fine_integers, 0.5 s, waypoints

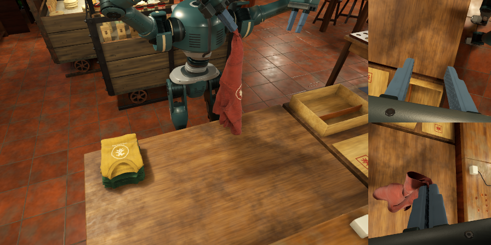R 444 -49 1396, 32 59 -74, 83 20 52, 2. L 359 286 1314, 17 -26 -95, -98 -1 -18, 43. Base. Camera 1132 -439 1691, -70 22 -68, 31 95 -2
44375,-4888,139630,-16023,-23782,-10973,193,35887,28618,131440,21329,-21731,4814,4338,0,0,0

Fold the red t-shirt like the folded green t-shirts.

44059,-5204,140230,-13395,-27418,-10432,0,35884,28622,131535,21357,-21812,4975,4338,10,31,0
